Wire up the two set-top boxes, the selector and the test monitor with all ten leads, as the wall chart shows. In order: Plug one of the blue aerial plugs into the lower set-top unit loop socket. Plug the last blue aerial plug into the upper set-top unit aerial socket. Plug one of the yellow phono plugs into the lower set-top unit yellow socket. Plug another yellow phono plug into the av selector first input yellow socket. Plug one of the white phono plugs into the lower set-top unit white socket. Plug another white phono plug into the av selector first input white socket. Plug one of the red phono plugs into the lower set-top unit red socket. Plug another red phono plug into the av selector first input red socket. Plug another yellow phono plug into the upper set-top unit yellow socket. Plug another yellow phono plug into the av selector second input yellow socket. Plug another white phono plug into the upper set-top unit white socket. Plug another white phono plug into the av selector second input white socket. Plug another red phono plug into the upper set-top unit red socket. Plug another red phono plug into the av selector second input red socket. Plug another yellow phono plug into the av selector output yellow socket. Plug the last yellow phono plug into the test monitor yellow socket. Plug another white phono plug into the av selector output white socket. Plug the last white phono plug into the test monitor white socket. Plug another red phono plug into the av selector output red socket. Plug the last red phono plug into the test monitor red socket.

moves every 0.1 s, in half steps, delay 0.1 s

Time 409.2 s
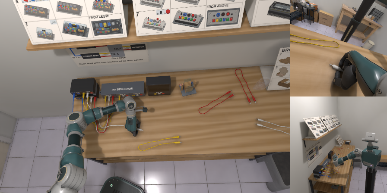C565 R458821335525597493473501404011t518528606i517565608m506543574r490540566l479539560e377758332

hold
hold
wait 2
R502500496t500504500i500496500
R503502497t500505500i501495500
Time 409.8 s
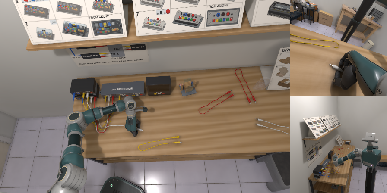C565 R458821335525597493473500404011t518529606i517565608m506543574r490540566l479539560e377758332

Ri501495500
Ri501495500
Ri500495500
Rt500502500i500495500
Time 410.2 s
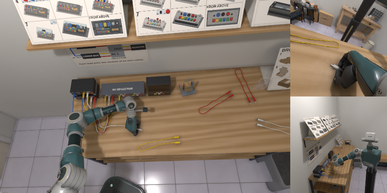C565 R458821335525597493473500404003t518533606i519559608m506543574r490540566l479539560e377758332

Rt500503500i500495500
Rt500502498i500497498
R500500497t501510494i502490493m500500497r500500498l501501498
R500490497t502517490i504485489r500500497l501500497
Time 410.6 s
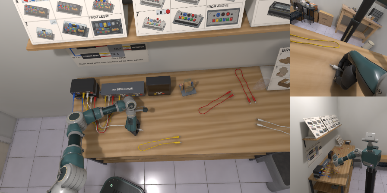C565 R458821335525597493473500404001t518534605i519556607m506543574r490540566l479539559e377758332

R499476499500498500500t502513493i503488492m500500497r500500497l501500497
R496456504503488500500t501509496i502491496m500500497r500500497l501500497
R490442509506476500500t501505499i501495499m500500497r500500497
R481448517510460499500m500500497r500500497l500500498
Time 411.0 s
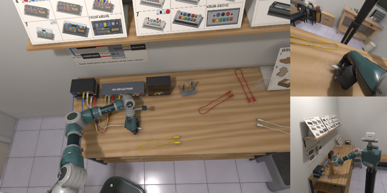C565 R457813337525597497481502402000t518535605i520556607m506544569r490540562l480539556e373756331

R475460526514448501500t500504498m500500497r500500497l500500498
R473470530515442502500t501506497i501493496m500500497l500500498
R473476530514440504500t501504498i501494497m500500497r500501497l500501498
R474482531514440504500m500500497l500501498
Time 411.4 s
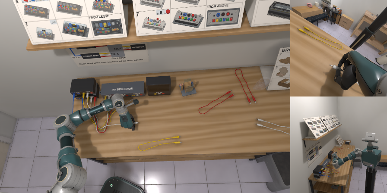C565 R451806344521596516522512403000t518535606i519556608m506544566r490540559l479540553e359755325

R476486530514442506500t500504498m500501498
R474492528514442506500m500501498r500501499l500501499
R474496528512440508500
R473500530512440511500
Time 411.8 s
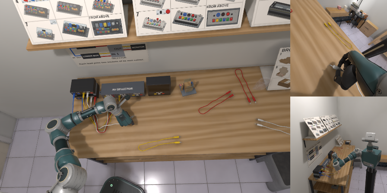C565 R445804351506595531559522422001t518535606i519556608m506545563r490541557l478541551e351754320

R476504530511440512500r499501499l500501499
R476508530511440512500
R476510530508440512500
R476510530506440513500
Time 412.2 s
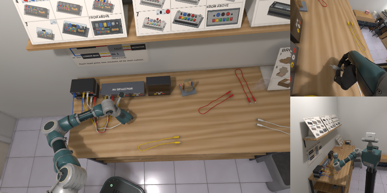C565 R439806358483592534584532456001t518535606i519556608m506545563r490542556l478542551e349753319

R477512531505442514500t501506497i501494496r500501500
R479514527504448513500t501507497i501492496
R482512522504456510500t501506497i501494496
R486508515501468507500t501504498i500495497m500501500
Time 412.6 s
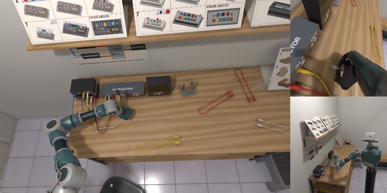C565 R434809365463589526591541491001t518535606i519556608m506545563r490543556l478542551e352754321

R492504510501478504500
R497502503
R499500499501496501500
hold
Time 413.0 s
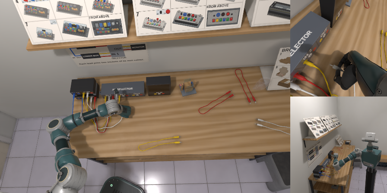C565 R432809366459588522591542500001t518535606i519556608m506545563r490543556l478542551e353755322

hold
R501506513500502500500
R500512530
R498520545501502499500
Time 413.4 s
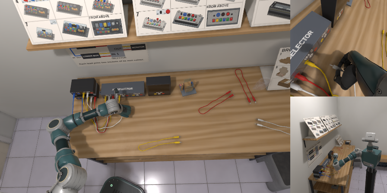C565 R432811369458588522590543500001t518535606i519556608m506545563r490543556l478542551e354755322

R499522552
R497518551
R499510544
R498504531i501496498
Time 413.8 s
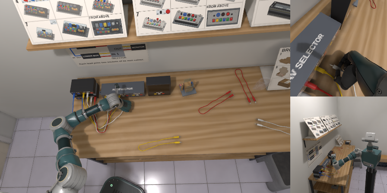C565 R432815381459588523591542500001t518535606i519556608m506545563r490543556l478542551e358755325

R500500518
R502498509
hold
hold
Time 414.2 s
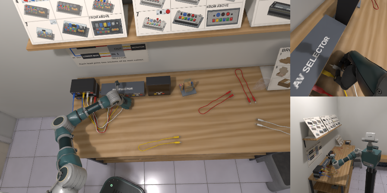C565 R432815384459588523591542500001t518535606i519556608m506545563r490543556l478542551e359755326

hold
R499500501500502500500
R497500505499502501500
R500500508
R501498510
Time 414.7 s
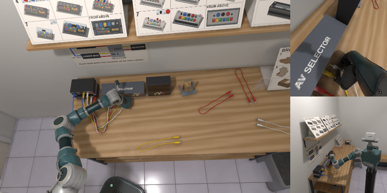C565 R431815385459588523590543498001t518535606i519556608m506545563r490543556l478542551e360755326

R501498507
R501498507
R501498507
R501498507
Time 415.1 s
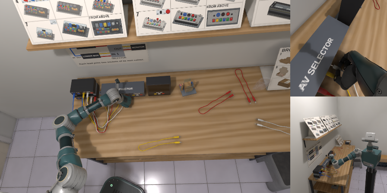C565 R431815387459588523590543498001t518535606i519556608m506546563r490543556l478542551e361755327

Ri501495497
Rt501505498i501494496
Rt501506498i501493496
Rt501507497i501492496
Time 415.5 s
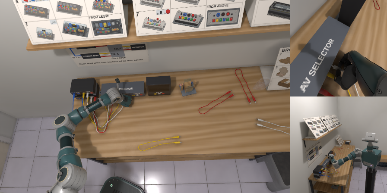C565 R432815388459588523590543498001t517535606i519556607m506545563r490543556l478542551e361755327

R499498501t502511495i502489494l500500501
R497498505t504517490i504483489m500499501
R495496512t504520488i504481487
R496498517t504521488i505480486
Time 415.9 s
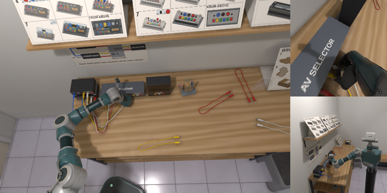C565 R431815389459588523591542498000t517536605i519556607m506545563r490543556l478542551e362755327

R496498517l501500500
R496498517m500501499
R496498517
R498500513
